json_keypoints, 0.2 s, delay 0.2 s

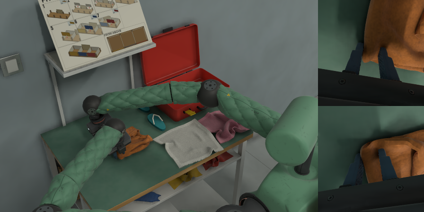R 891 266 820, -1 -17 -98, 1 -98 17, 28. L 769 266 822, 31 -16 -94, 1 -98 17, 28. Camera -408 791 1978, 69 -43 -58, -55 -83 -3
{"right": {"points": [891.5, 287.5, 937.8, 890.4, 290.1, 815.5, 890.8, 242.9, 823.8]}, "left": {"points": [731.9, 285.6, 934.1, 769.0, 242.3, 825.8, 768.5, 290.0, 817.3]}}

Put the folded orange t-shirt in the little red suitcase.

{"right": {"points": [891.1, 282.6, 938.1, 890.7, 279.4, 816.7, 890.9, 243.7, 823.1]}, "left": {"points": [732.4, 280.8, 934.7, 769.3, 244.2, 825.2, 768.9, 278.0, 819.2]}}
